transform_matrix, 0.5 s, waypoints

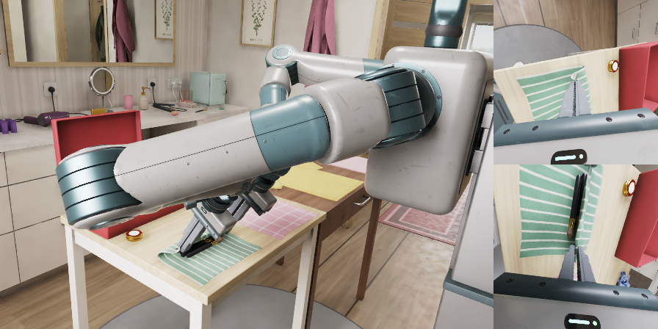R 491 70 49, 52 0 -85, 85 0 52, 7. L 492 243 50, 53 -1 -84, 84 0 53, 2. Base. Camera -111 859 534, 55 -78 -30, -80 -59 7
right matrix: 0.006 0.851 0.524 0.491 1.000 -0.004 -0.005 0.070 -0.002 0.524 -0.851 0.049; gripper: 0.007
left matrix: 0.003 0.845 0.535 0.492 1.000 0.000 -0.006 0.243 -0.005 0.535 -0.845 0.050; gripper: 0.002
base: 0.000 0.000 0.000

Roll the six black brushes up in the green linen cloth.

right matrix: 0.006 0.852 0.524 0.481 1.000 -0.005 -0.004 0.071 -0.001 0.524 -0.852 0.031; gripper: 0.006
left matrix: 0.004 0.845 0.535 0.482 1.000 -0.001 -0.006 0.243 -0.004 0.535 -0.845 0.032; gripper: 0.000
